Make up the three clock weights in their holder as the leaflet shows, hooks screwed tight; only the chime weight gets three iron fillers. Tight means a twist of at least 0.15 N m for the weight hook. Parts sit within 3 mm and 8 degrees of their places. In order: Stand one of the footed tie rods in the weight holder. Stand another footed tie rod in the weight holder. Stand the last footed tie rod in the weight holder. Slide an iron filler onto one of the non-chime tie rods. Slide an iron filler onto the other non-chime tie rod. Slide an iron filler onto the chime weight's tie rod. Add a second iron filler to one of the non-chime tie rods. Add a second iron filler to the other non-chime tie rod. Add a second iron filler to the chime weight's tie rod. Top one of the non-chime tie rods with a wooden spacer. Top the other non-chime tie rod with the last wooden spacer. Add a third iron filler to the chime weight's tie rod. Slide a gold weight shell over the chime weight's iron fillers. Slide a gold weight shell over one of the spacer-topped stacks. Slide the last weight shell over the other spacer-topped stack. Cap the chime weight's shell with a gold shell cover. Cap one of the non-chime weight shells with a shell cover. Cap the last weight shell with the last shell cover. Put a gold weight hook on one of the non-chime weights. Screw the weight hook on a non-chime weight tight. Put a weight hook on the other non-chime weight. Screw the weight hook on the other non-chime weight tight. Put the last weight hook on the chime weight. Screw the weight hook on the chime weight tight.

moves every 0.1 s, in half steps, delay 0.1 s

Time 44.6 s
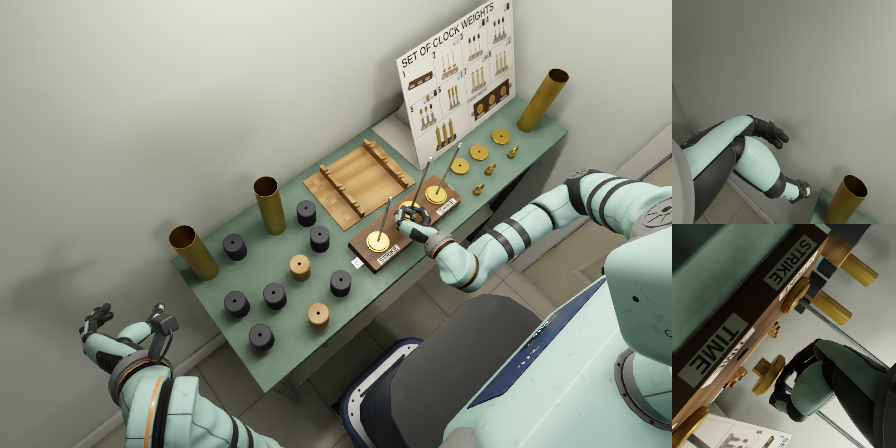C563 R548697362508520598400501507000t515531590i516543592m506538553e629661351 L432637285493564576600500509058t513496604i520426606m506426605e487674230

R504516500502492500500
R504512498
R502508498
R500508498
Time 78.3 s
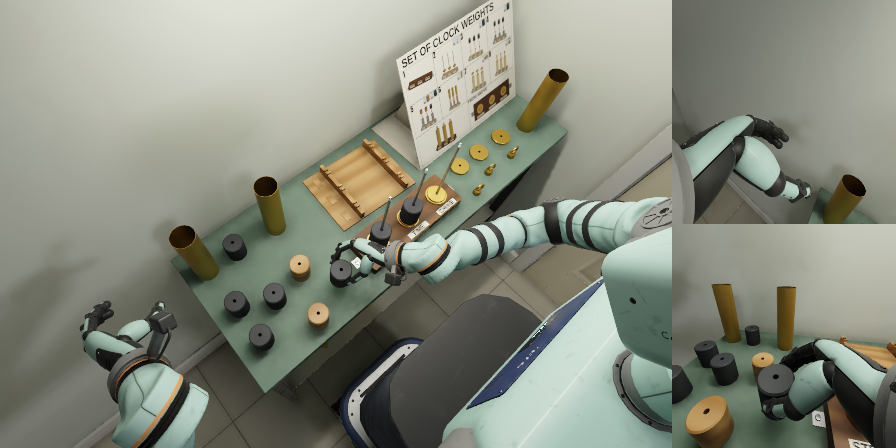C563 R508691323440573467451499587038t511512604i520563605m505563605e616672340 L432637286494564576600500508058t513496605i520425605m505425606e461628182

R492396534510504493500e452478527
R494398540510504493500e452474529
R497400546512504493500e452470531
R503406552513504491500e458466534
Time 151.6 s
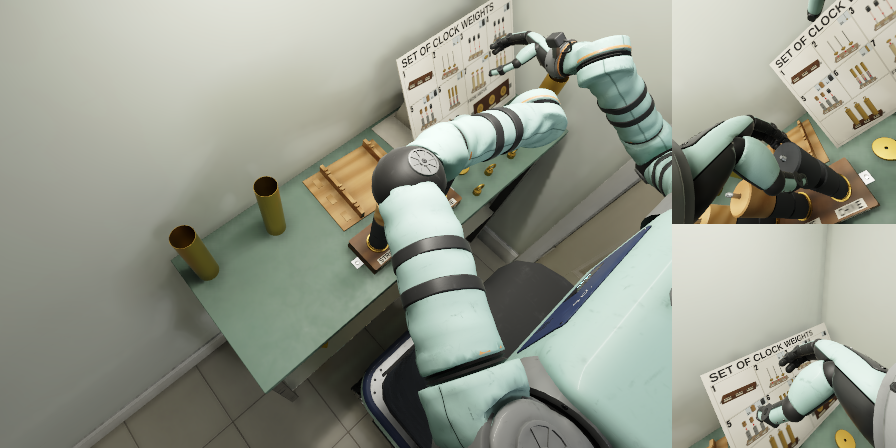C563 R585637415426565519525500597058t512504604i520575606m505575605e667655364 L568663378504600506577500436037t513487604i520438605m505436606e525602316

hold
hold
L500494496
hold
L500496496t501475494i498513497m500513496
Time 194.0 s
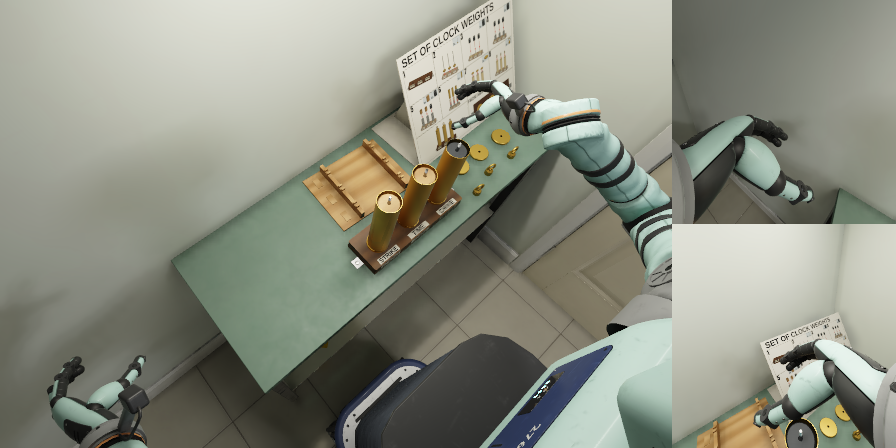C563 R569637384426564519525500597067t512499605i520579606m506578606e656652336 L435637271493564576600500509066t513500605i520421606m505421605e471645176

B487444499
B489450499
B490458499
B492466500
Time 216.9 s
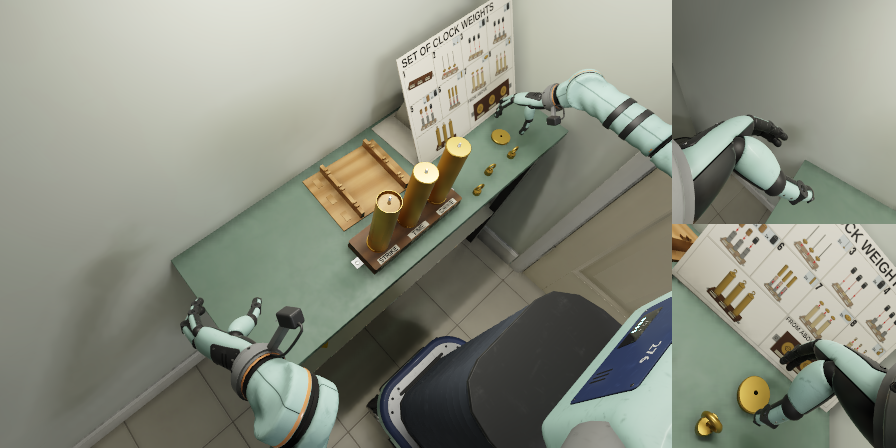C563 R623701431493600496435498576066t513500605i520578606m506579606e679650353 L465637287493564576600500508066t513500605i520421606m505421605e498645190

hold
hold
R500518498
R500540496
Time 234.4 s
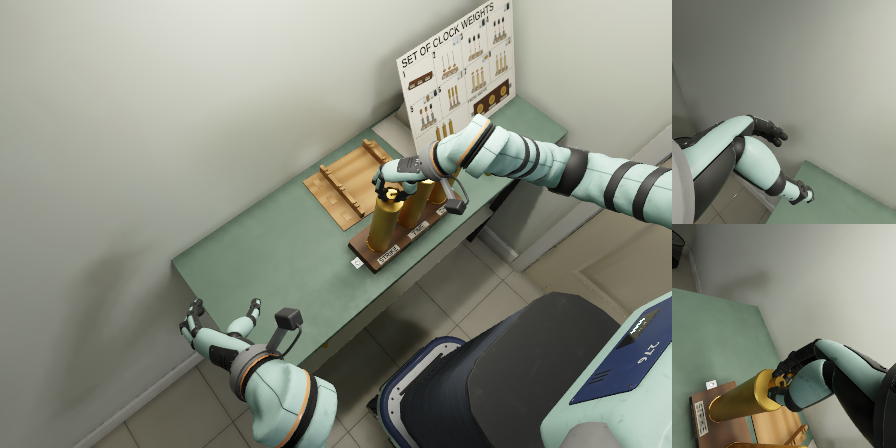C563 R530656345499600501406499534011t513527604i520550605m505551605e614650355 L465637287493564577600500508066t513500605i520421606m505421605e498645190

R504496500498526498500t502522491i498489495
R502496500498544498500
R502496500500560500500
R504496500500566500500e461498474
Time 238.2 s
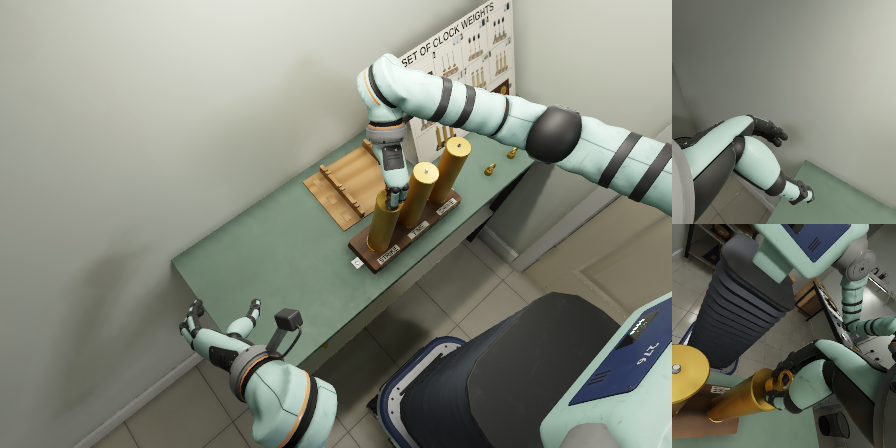C563 R530656345500600500516500401014t513524604i520551606m505550605e593624355 L465637287493564577600500508066t513500605i520421606m505421605e498645190

R504496500500544500500e527536510
R504496498502580500500t502516494i499490496m499491496
R506496500500596500500t502518493
R504496500500600502500t503520493i498490496m500491496
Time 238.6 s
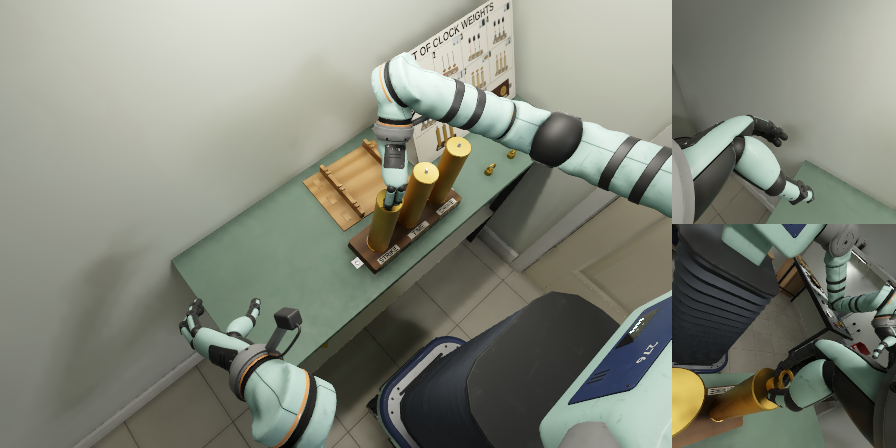C563 R530656345501600501484501401012t512526604i520550605m504549605e599631357 L465637287493564577600500508066t513500605i520421606m505421605e498645190

R504496500500600502500t504522492i497489496m500489495e560552509
R504496498500600502500
R504496498500600502500t504522491i498488495
R504496500498600502500e530520502
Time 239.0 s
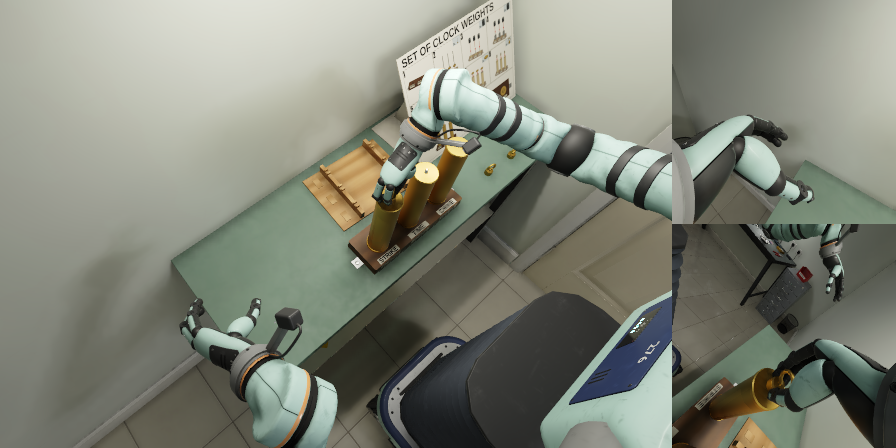C563 R530656345500600501419501441012t512526604i519550605m505550605e613642360 L465637287493564577600500508066t513500605i520421606m505421605e498645190

R504496498498600500500
R504496498500600500500e494504496
R504496498502600500500
R504496498500600500500e461496482
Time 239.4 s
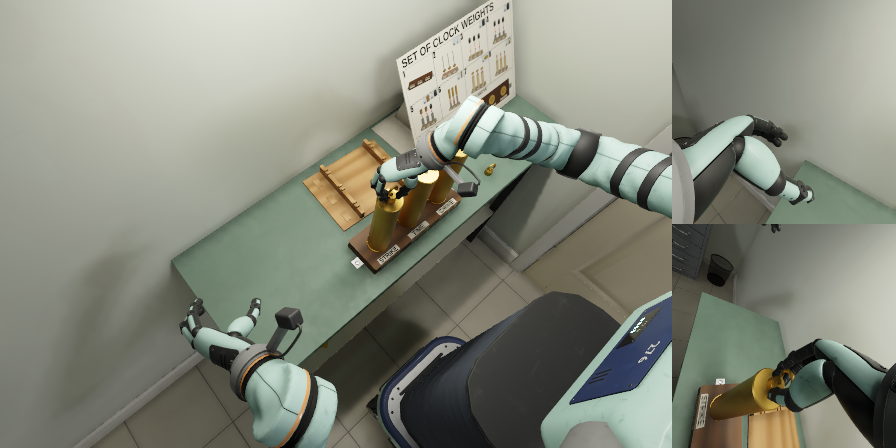C563 R530656345500600500401500514011t512527604i520551605m505550605e616644361 L465637287493564576600500508066t513500605i520421606m505421605e498645190

R504496498500600500500
R502496498502592500500t503516495i498491497m500491496
R502496498504556500500t501506499i499497499m500497499
R502496498502512498500t500499500i500501500m500501500
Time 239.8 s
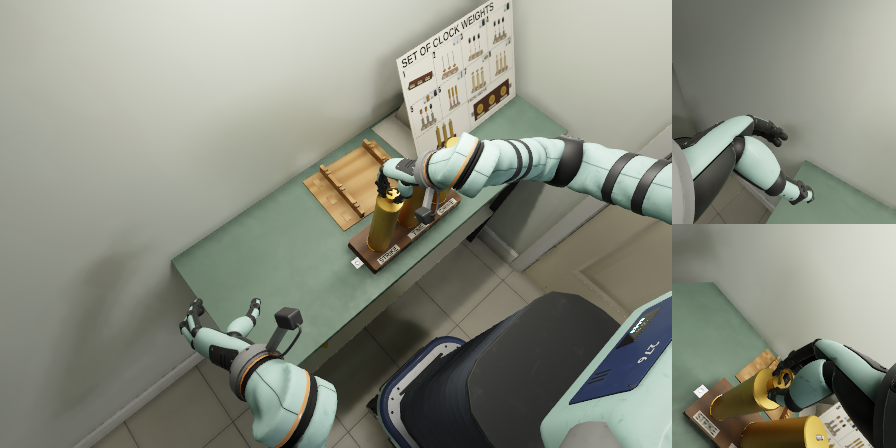C563 R530656345499600500440500580012t512526604i520551605m505550605e606644355 L465637287493564576600500508066t513500605i520421606m505421605e498645190

R504498498500460498500t500499500i500501500m500501500
R504498498500420498500t500499500i500502500m500502500
R504496500500404500500t500498500i500502500m500502500
R504496500500400502500t500495500i500505500m500506500
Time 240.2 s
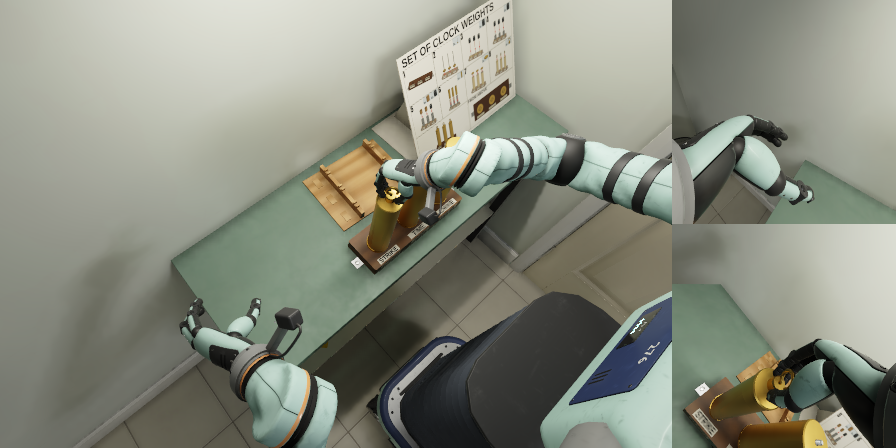C563 R530656345501600500415501553016t512524604i520554606m505553606e613643360 L465637287493564577600500508066t513500605i520421606m505421605e498645190

R502496498500400502500i500506499m500507499e529506512
R502498500500400500500t501497500i500504500
R502498500498400500500m500502500e494492502
R502498500498400500500
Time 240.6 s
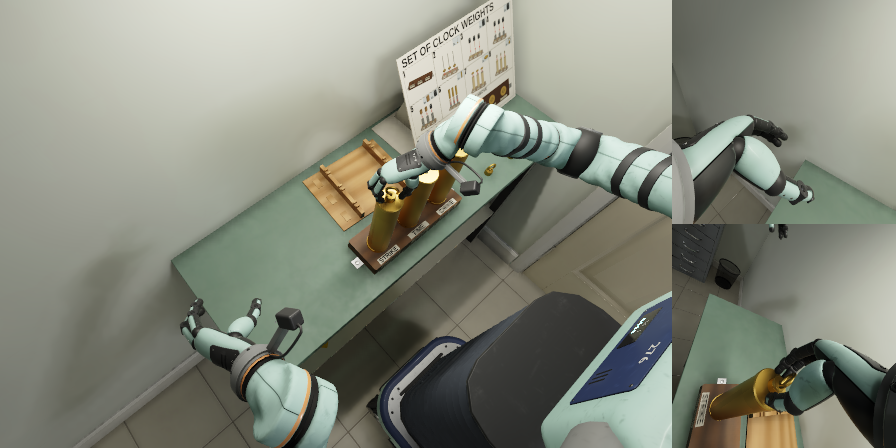C563 R530656345501600501402501479027t512520604i520559605m505560605e616643362 L465637287493564577600500508066t513500605i520421606m505421605e498645190

R502498500498400500500
R502496500500402500500t500503500i500496500m500498500e448468491
R504496500500402500500t500505500i500494500m500495500
R502496498500402500500i500494500m500495500
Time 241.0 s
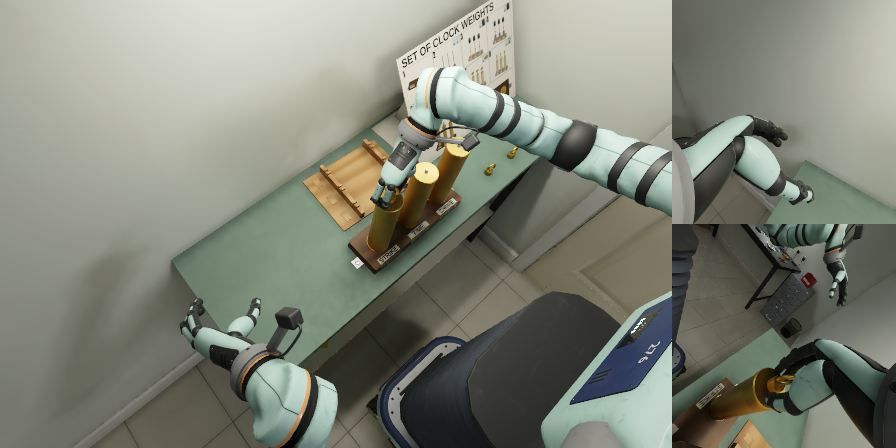C563 R530656345500600500437500423026t513520604i520559606m505559605e610638361 L465637287493564576600500508066t513500605i520421606m505421605e498645190

R502496498500402500500t500504500i500494500m500495500
R504496498500408500500t500501500i500494500m500495500
R502496500500444500500t500499500i500494500m500495500
R502496500502482500500i500498500m500495500
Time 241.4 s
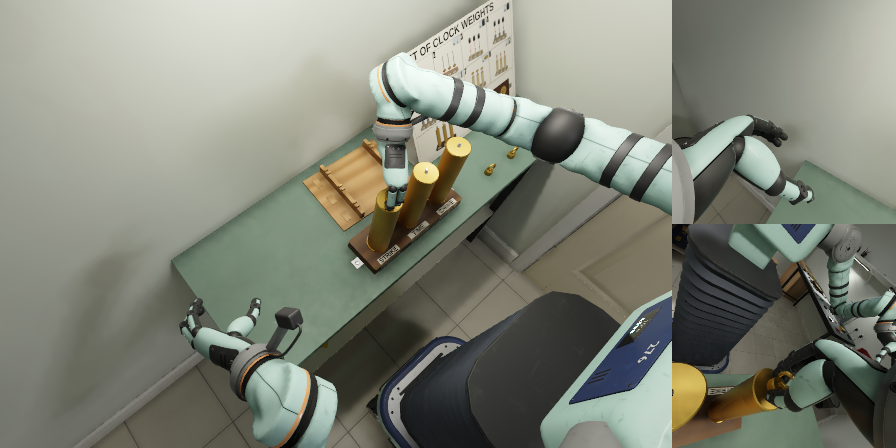C563 R530656345500600499510499401015t513524605i520551606m505552605e594624356 L465637287493564576600500508066t513500605i520421606m505421605e498645190

hold
Rt501511497i498493497m500497498
R504498502500508500500t501518495i498489496m500493496
R504498500500542500500t502520493i498488495m500491495
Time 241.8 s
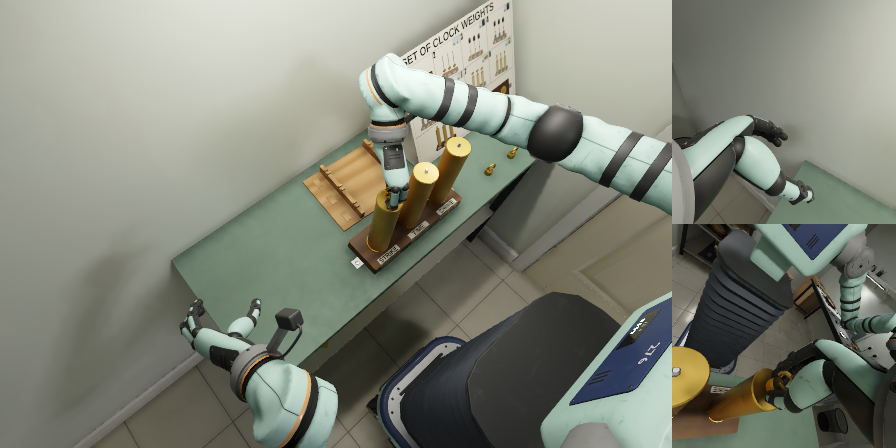C563 R530656345500600500514500401014t513524604i520550606m505550606e594624356 L465637287493564577600500508066t513500605i520421606m505421605e498645190

R504496500502580500500t502521493i497487495m499490495e555556523
R504496500500598500500t503523491i497487495m499489494
R504496500500602500500
R504496500500600500500e561546512
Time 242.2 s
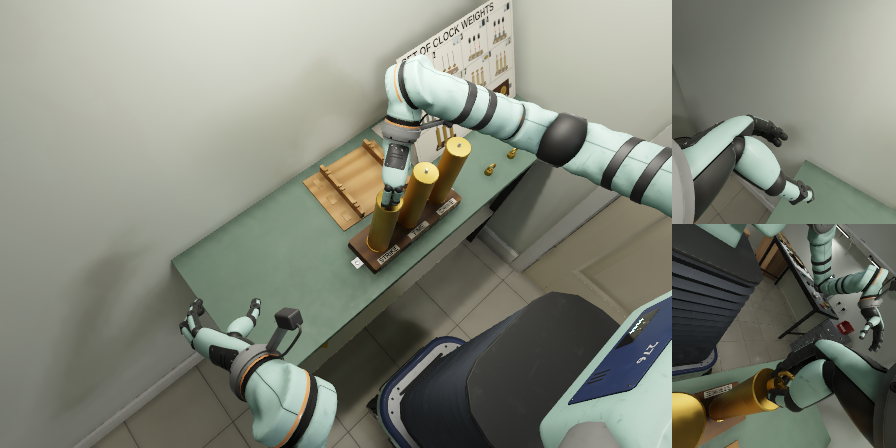C563 R530656345501600500454501411011t512526604i521548605m505550605e608636361 L465637287493564577600500508066t513500605i520421606m505421605e498645190

R504496500500600502500m499488494
R504496500500602502500
R504496500500602502500e528518504
R504496500500600502500
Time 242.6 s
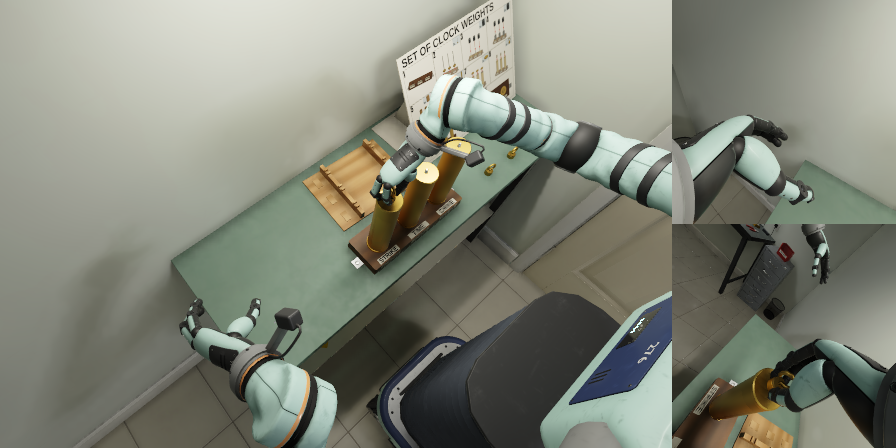C563 R530656345501600501405501468010t511527604i522548605m504550605e617642362 L465637287493564577600500508066t513500605i520421606m505421605e498645190

R504496498500600502500e494502496
R504496498500600500500
R502496498500600500500
R502496498500600500500t505521492i496487495e445492473
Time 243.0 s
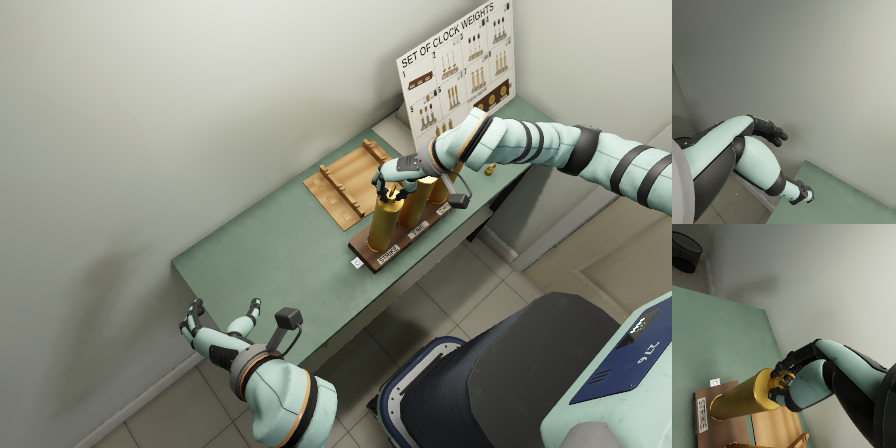C563 R530656345501600500410501543010t511527604i522548605m504550605e613641361 L465637287493564576600500508066t513500605i520421606m505421605e498645190

R504494500502594500500t504516494i497490496m500491496
R504494498502558500500t501506499i499496499m500497499
R502496498502512500500t499500500i500501500m500501500
R504496498500460500500t499499500m500502500
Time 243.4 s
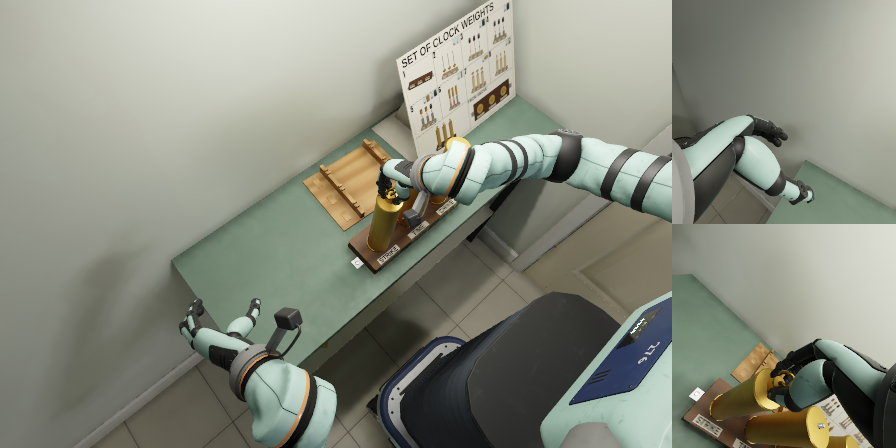C563 R530656345500600500444500583010t512526604i522549606m504550605e605640357 L465637287493564576600500508066t513500605i520421606m505421605e498645190

R506496498500420500500t500499500i500502500m500502500
R504496500500402500500t500498500i500502500m500502500
R502498500500398500500t500494500i500506499m500505500
R502496500500398502500t501494500i499509499m501508500e533508512
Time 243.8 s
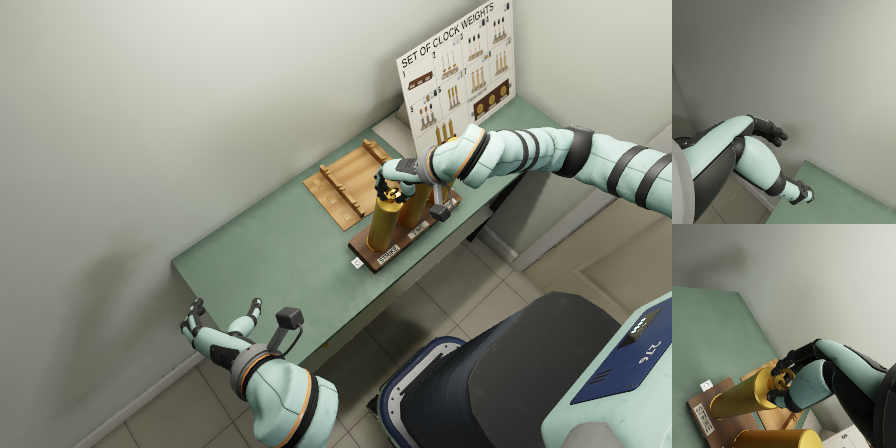C563 R530656345501600500411501546016t511524604i522552606m504553605e613641361 L465637287493564576600500508066t513500605i520421606m505421605e498645190

R502496500498400502500t501496500i498508499m501505500
R502498500498400502500t501499500i498504500m501502500
R502496500498400502500i499500500m501500500e480490497
R502496500498400500500
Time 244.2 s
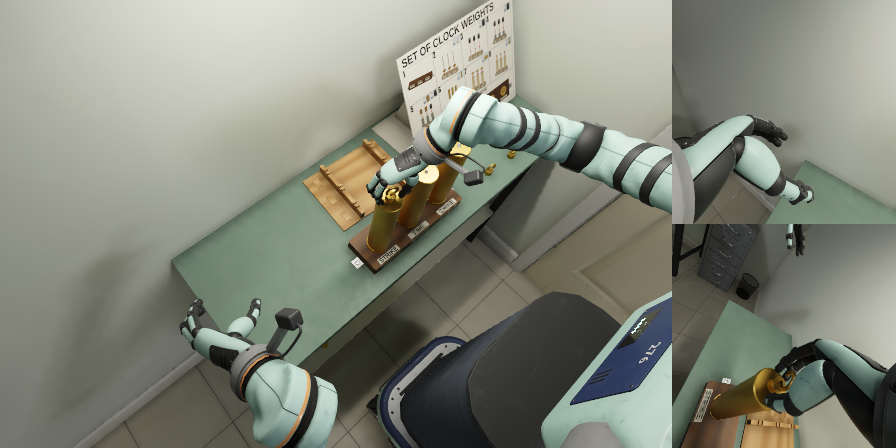C563 R530656345501600501407501462028t512519604i520561605m505559605e616641363 L465637287493564577600500508066t513500605i520421606m505421605e498645190

R502496498500400500500t500503500i500498500m500497500
R502496498500400500500t500505500i500495500m500495500e439462484
R504496500500402500500m500495500
R504496500500402500500t500504500i500495500m500495500
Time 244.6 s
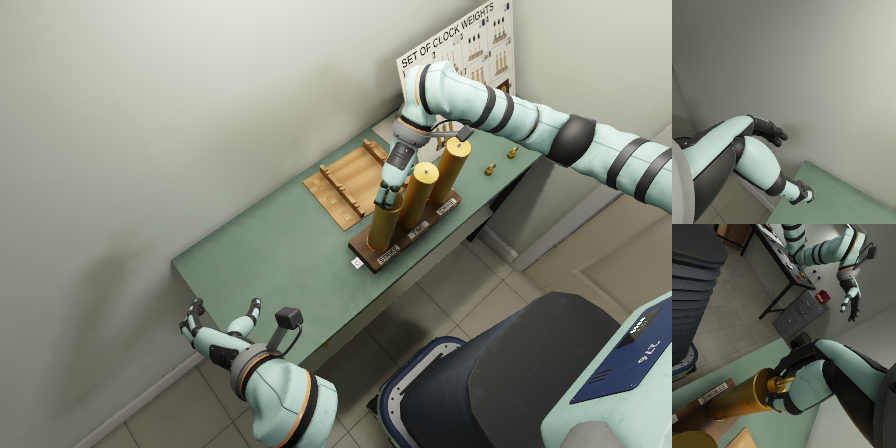C563 R530656345500600500461500408021t513523604i520557605m505556605e603632360 L465637287493564576600500508066t513500605i520421606m505421605e498645190

R502496500500408500500t500503500i500495500m500495500
R502496500500444500500t500499500i500495500m500495500
R504496498502482500500i500495500m500500499
Rt500501500i500499500m500499499
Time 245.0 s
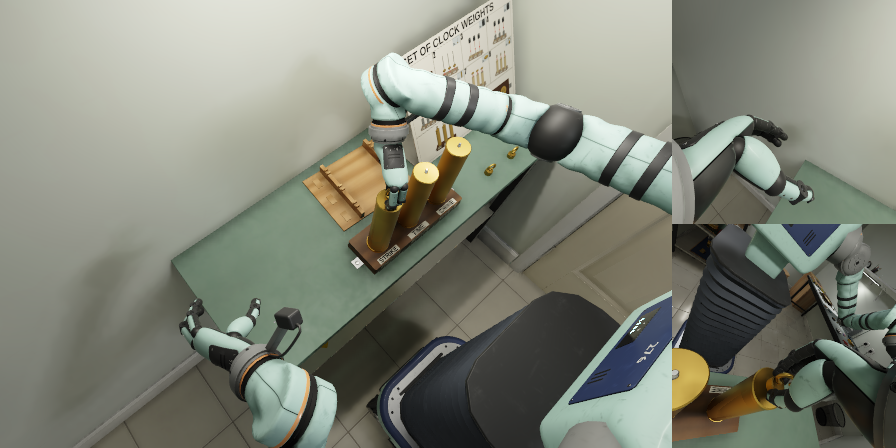C563 R530656345500600499513499401015t513523605i520552605m505551606e594624356 L465637287493564576600500508066t513500605i520421606m505421605e498645190

Rt501511497i499497499m500496498
Rt502518495i498493497m500491497
Rt501511497i499495498m500493498
R502496498500522500500t501513496i499494498m499492497
